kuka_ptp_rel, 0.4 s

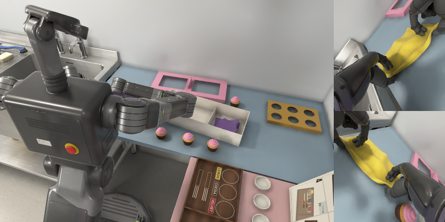R joints 63 26 -84 119 28 -90 80, 403 -15 18, 0 0 -100, 99 14 0, 18, tips 16 32 123, 24 65 124, 6 65 124, -10 40 64, -21 40 58. L joints 37 48 -49 123 37 -73 37, 425 161 18, 0 0 -100, -93 37 0, 26, tips 15 -26 125, 24 -67 126, 6 -67 125, -10 -40 66, -21 -39 59. Torso joints 318. Base. Camera -507 -469 857, 73 18 -66, 25 -97 1

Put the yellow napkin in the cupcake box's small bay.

R: PTP_REL {A1 -1.14, A2 -0.48, A3 -0.68, A4 3.42, A5 -1.46, A6 -3.17, A7 2.13}
R: GRIP(25.9)
R: SET_thumb({thumb_x -0.8, thumb_y -9.7, thumb_z 1.9})
R: SET_index({index_x 1.0, index_y 4.1, index_z 0.8})
R: SET_middle({middle_x 0.0, middle_y 5.1, middle_z 0.8})
R: SET_ring({ring_x 0.0, ring_y -0.5, ring_z 4.1})
R: SET_little({little_x 0.1, little_y 0.0, little_z 3.9})
L: PTP_REL {A1 -2.41, A2 2.26, A3 0.34, A4 4.30, A5 -1.21, A6 -0.43, A7 2.13}
